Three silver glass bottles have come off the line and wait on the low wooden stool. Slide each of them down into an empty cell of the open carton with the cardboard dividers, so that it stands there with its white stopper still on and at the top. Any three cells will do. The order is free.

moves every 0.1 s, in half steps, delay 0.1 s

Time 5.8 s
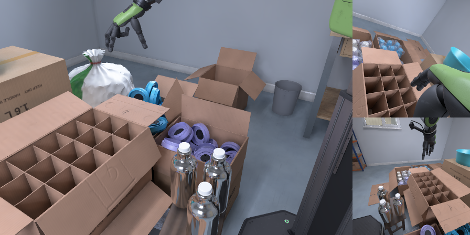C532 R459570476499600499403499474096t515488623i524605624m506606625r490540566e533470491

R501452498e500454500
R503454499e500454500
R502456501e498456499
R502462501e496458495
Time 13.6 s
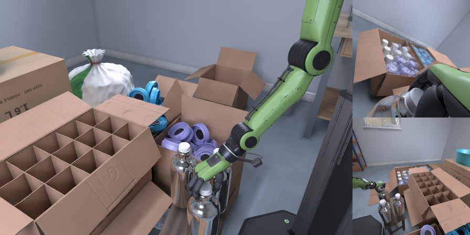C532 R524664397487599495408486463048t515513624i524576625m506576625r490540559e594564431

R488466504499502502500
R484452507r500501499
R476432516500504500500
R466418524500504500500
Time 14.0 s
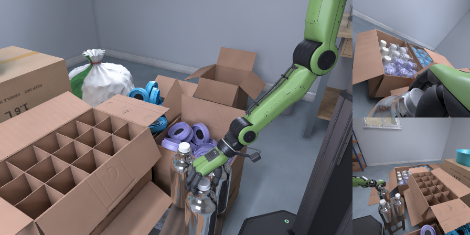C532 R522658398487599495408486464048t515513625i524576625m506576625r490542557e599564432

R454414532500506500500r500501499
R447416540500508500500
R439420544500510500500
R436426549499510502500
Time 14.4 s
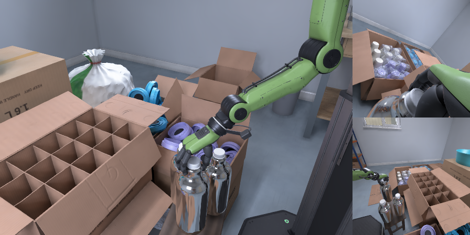C532 R513641405487599496406487468048t515513625i524576625m506576625r490543556e604564437

R432430552499512502500
R428434554500514500500
R426440558500516500500
R423442558500516500500
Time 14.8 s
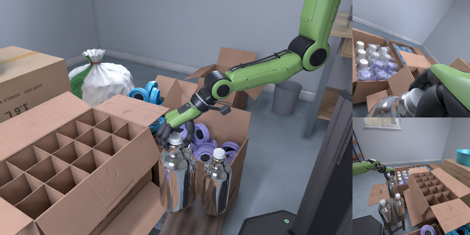C532 R499626415487599496404486476048t515513625i524576625m506576625r490543556e597565444

R423444558502518501500
R425446559500518500500
R426448562500520500500
R425448564500520500500
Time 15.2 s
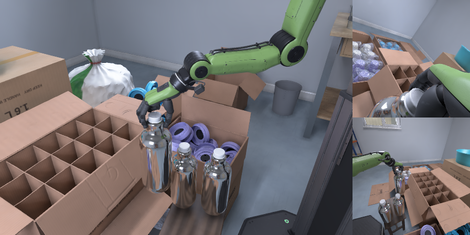C532 R483615427487599498401487489048t515513625i524576625m506576625r490543556e584563451

R425450564501522503500
R424454565501522503500
R424456568500522500500
R426458569500522500500
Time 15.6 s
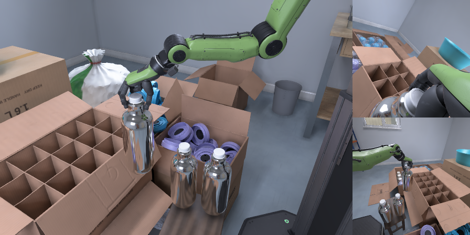C532 R467606440486599500401486505048t515513625i524576625m506576625r490543556e569559457

R428462573502522501500
R428468577502520501500
R429472578502520501500
R433478581500520500500
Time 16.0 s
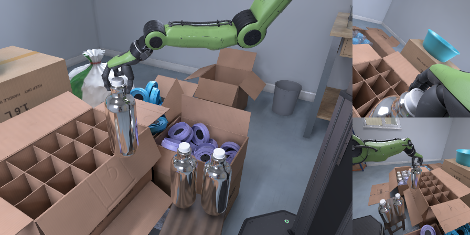C532 R451598455486599503403486520048t515513625i524576625m506576625r490543556e554551461

R438480579500518500500
R446482575502514501500
R461484563502510501500
R473488547502508501500
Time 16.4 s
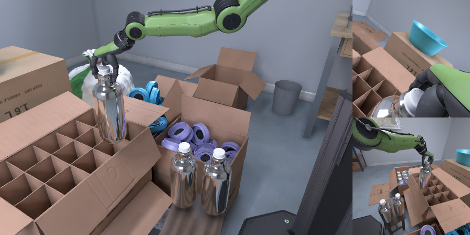C532 R437595471487599504406487533048t515513625i524576625m506576625r490543556e540540462

R484490533
R491490522502504501500
hold
R499496502
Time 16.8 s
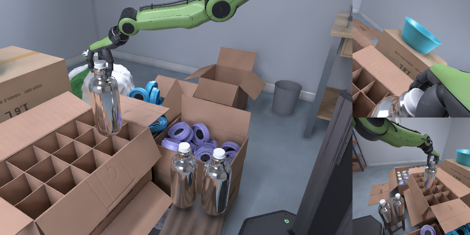C532 R433594479487599505408486536048t515513625i524576625m506576625r490543556e533533463

hold
hold
R501496498500500500500
hold
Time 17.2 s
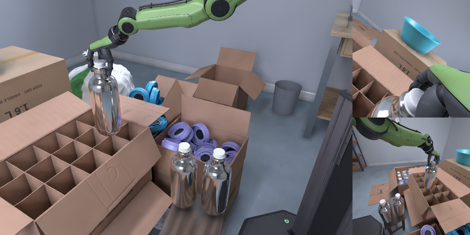C532 R432594479487599505408486537048t515513625i524576625m506576625r490543556e533532463

R501498498
R501504498e502510501
R501510498e502518501
R501518498e502524501
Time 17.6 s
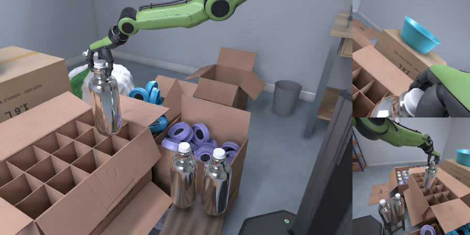C532 R432594479487599505408486537048t515513625i524576625m506576625r490543556e533533463

R500522500e500526500
R500530500e500534500
R501536498e500540500
R499544497e498540499
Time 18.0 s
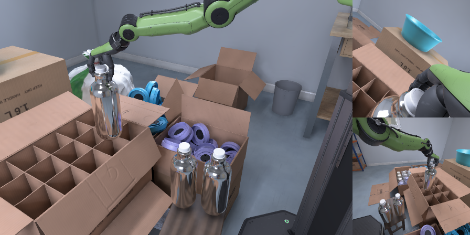C532 R433600479487599505408486537048t515513625i524576625m506576625r490543556e533539463

R499550497e497540498
R501548498e497542498
R501544498e500542500
R500538500e500542500
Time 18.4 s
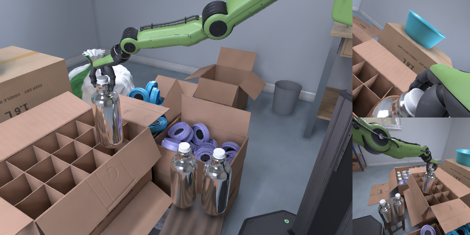C532 R432610479487599505408486537048t515513625i524576625m506576625r490543556e533547462

R500542500e500544500
R500540500e502546501
R501542498e502546501
R501540498e500544500
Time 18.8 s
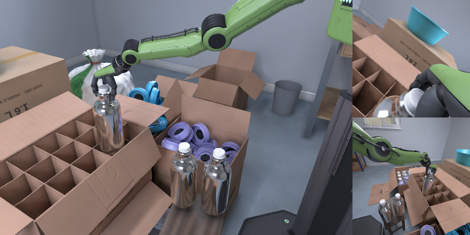C532 R432620479487599505408486537048t515513625i524576625m506576625r490543556e533557462

R501542498e500542500
R501540498e500544500
R499540497e500544500
R500542500e500544500
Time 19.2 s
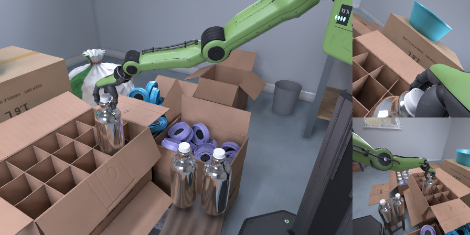C532 R433628479487599505408486537048t515513625i524576625m506576625r490543556e533566462

R500542500e500544500
R501542498e500544500
R501538498e500544500
R501538498e502544501
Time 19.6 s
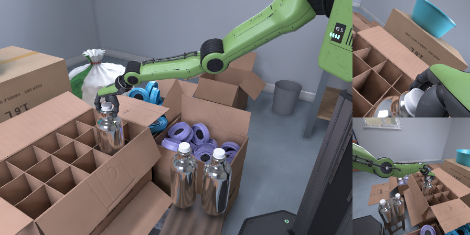C532 R432639479487599505408486537048t515513625i524576625m506576625r490543556e533576462

R498540499e500542500
R500544500e498544499
R501542498e500546500
R501540498e502544501
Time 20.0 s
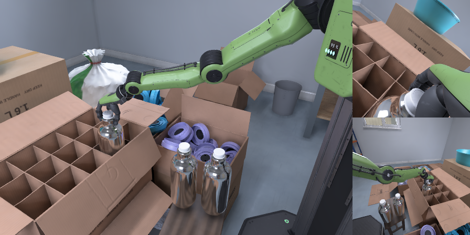C532 R432648479487599505408486537048t515513625i524576625m506576625r490543556e532585462

R501538498e500544500
R500540500e500542500
R498540499e500542500
R498540499t504534492e500544500
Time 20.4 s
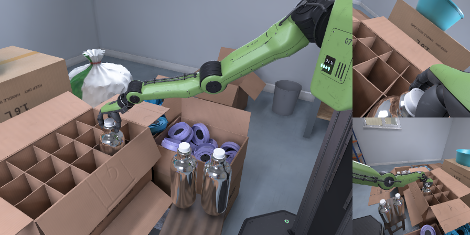C532 R433658479487599505408486537048t515513625i524576625m506576625r490543556e533594462

R501542498e500546500
R501542498e502546501
R501540498e502546501
R501542498e500544500
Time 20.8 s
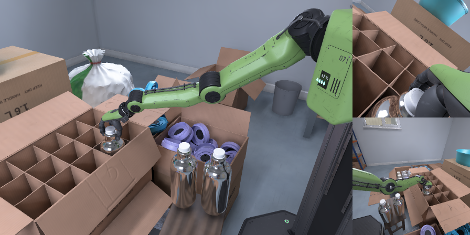C532 R433667479487599505408486537048t516513625i524576625m506575625r490543556e533604462

R500542500e500542500
R498540499e500544500
R499540497t501534492e500546500
R501540498e502546501
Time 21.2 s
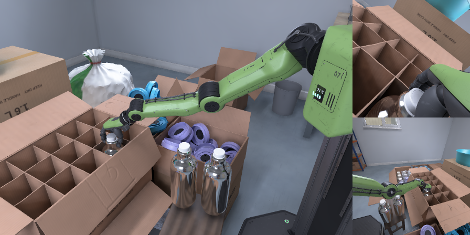C532 R433675479487599505408486537048t517513625i524576625m506575625r490543556e532613462

R501538498e502546501
R500530500e503546502
R500524500e503538502
R500516500e502526501
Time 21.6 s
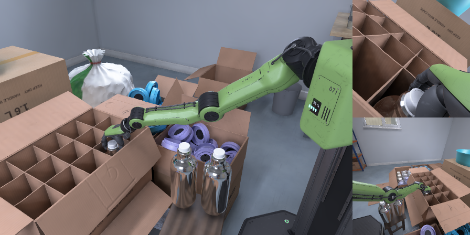C532 R433685479487599505408486537048t516513625i524576625m506575625r490543556e533623462

R501508498e500512500
Re500504500
hold
hold
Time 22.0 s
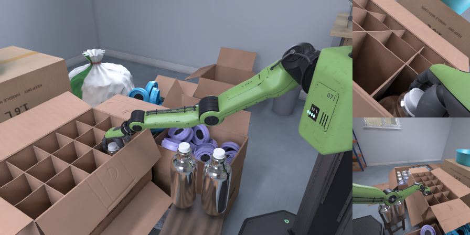C532 R433687479487599505408486537048t516513625i524576625m506575625r490543556e533627463

R500502500
hold
R501504498
R501508498e502510501
R502510501e502512501
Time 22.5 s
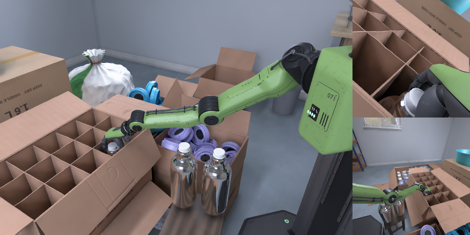C532 R432687479487599505408486537048t515513625i524576625m506576625r490543556e533626463

R500498500e502500501
hold
hold
hold
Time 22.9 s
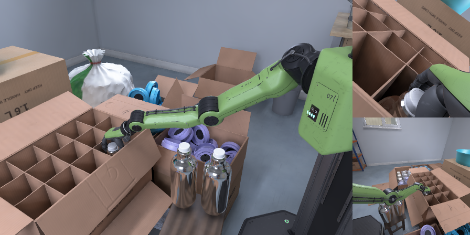C532 R432687479487599505408486537048t515513625i524576625m506576625r490543556e533627462

hold
Rt502532493i499484497m499485495
R500502500t501516498i499492499m500492498
Rt500499500i499500500m501500500
Rt500498500i499502500m500501500
Rt500498500i500503500m500503500
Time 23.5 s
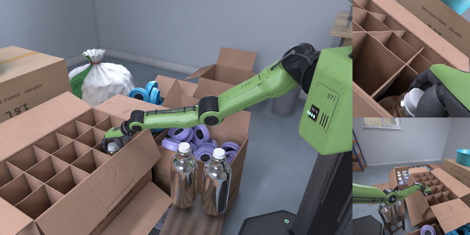C532 R432687479487599505408486537050t515512625i524576625m506576625r490543556e533627462

Rt500497500i500504500m500504500
Rt500496500i500506500m500507500r500499503
Rt500499500i500504500m500505500r500499505
Rt500501500r500499505
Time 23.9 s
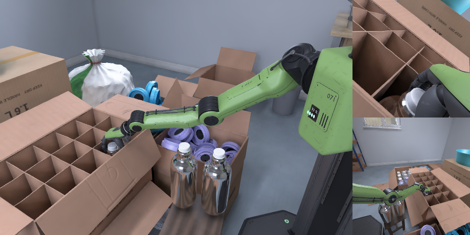C532 R432687479487599505408486537057t515508625i524581625m506580625r490543556e533627462

Rt500502500m500503500r500497505
Rt500502500r500498506
Rr500499506
Rt501502499r500500503
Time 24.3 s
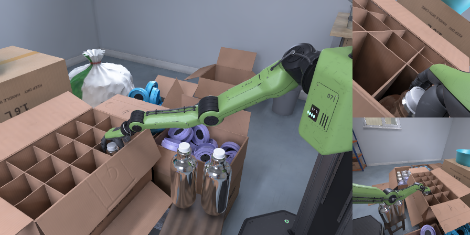C532 R432688479487599505408486537058t515510625i524583625m506583625r490540563e533627462

hold
R499494502
R500480500t500498500m500503500e502484501
R500462500e502466501
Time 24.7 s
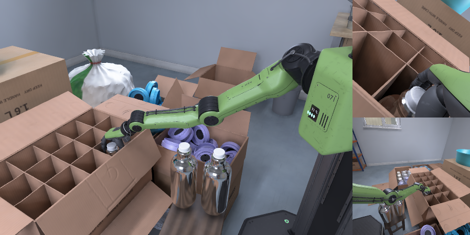C532 R432687479487599505408486537055t515513624i524583625m506583625r490540566e533627462

R502450501e502458501
R502450501m500501500e503460502
R500454500m500499500e502460501
R500464500m500498500e498458499
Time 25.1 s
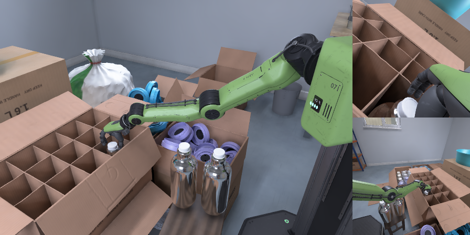C532 R432678479487599505408486537059t515511624i524583625m506585625r490540566e533619463

R500480500e497464498
Re497482498
hold
hold
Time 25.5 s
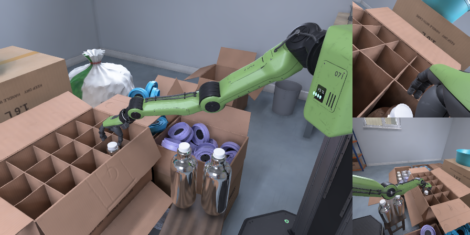C532 R432673479487599505408486537058t515511624i524583625m506584625r490540566e533612462

hold
R500480500500502500500t500499500i500502500m500501500
R501462498500504500500t500490500i500510500m500509500
R507448497500504500500t500484500i500514500m500516500
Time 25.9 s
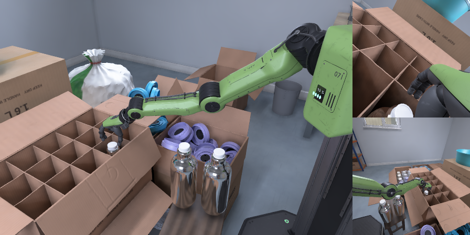C532 R432673479487599505408486537058t515511624i524583625m506584625r490540566e533613463

R514444492500504500500i500512500
R527444484500506500500t500492500i500508500
R540448473
R555454466500502500500
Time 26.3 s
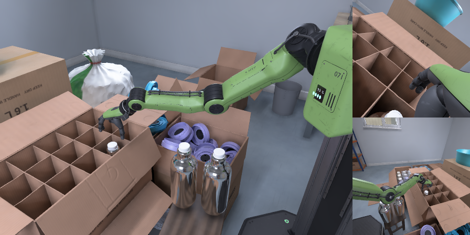C532 R435660477487599506410486540089t515495624i524598626m506599626r490540566e538617466

R565460460
R573466456
R579470453
R586472453499496497500
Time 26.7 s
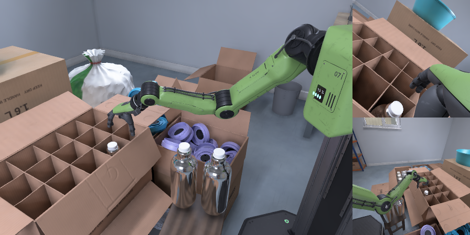C532 R449651470487599506410485541090t515494624i524600626m506599625r490540566e548624470

R594474453
R598476453500494500500
R599480456500492500500
R600486457499490497500
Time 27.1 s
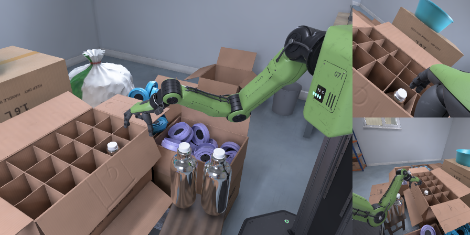C532 R468645461486599506409485539090t515494624i524600626m506599625r490540566e561630474

R601490460499490497500
R602498462499488497500
R601504467501486498500
R590512474501484498500
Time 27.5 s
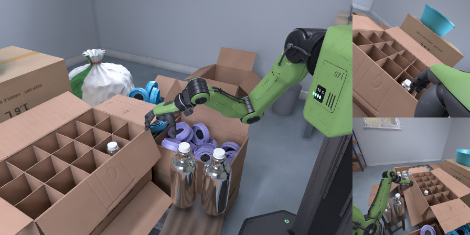C532 R487643454486599505407485533090t515494624i524600626m506599625r490540566e575634478

R577518480500486500500
R557520484498488499500
R541516488498490499500
R521510492
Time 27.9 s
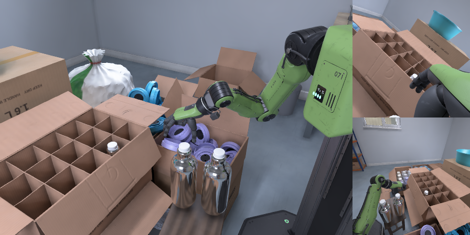C532 R506646449486599503404485522090t515494624i524600626m506599625r490540566e590635483

hold
hold
hold
R500526500501496498500t500504500i500497500m500496500
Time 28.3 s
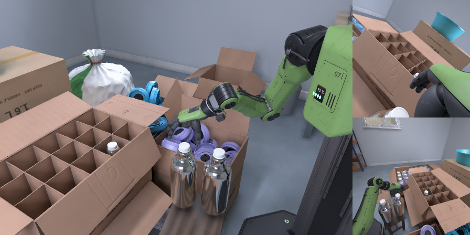C532 R509647448486599502403486520090t515494624i524600626m506599625r490540566e593634483

R499552502501490498500t500505500i500496500m500495500
R499564502500488500500t500505500
R500564500499488502500t500504500i500497500m500495500
R500552500500490500500t500505500i500496500m500495500
